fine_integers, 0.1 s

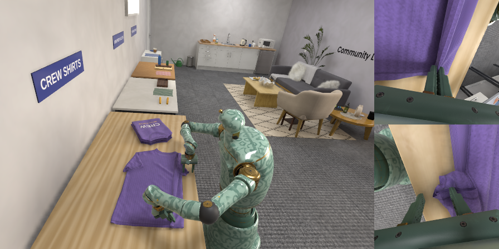R 376 -115 804, -1 1 -100, 100 -1 -1, 52. L 493 292 813, -52 1 -86, -86 1 52, 3. Base. Camera 566 1047 1781, -11 -88 -46, -99 8 9
37631,-11471,80418,-22186,-22055,4,5161,49256,29187,81297,19049,-19271,-5412,317,0,0,0

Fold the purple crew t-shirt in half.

37643,-11470,80222,-22185,-22051,8,5161,49259,29190,81300,19045,-19267,-5423,218,14,-7,-1
